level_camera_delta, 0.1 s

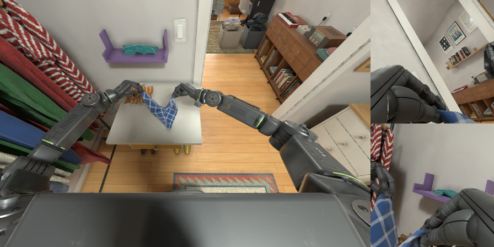R -51 441 446, -75 66 7, -41 -55 73, 0, tips 12 35 106, 20 43 106, 4 42 107, -10 38 102, -23 40 92. L -213 423 457, 64 64 42, -39 74 -54, 0, tips 11 -36 105, 20 -43 106, 3 -43 107, -11 -38 102, -23 -40 92. Base. Head 0 57. Camera 1529, 0 84 54, 100 0 0

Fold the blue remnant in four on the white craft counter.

R499457503514503498501t502519494i498491497m499493497r500500500l501500500 L500520501493504499501t503482494i497510496m501507496r500500500l500500500 B500500500
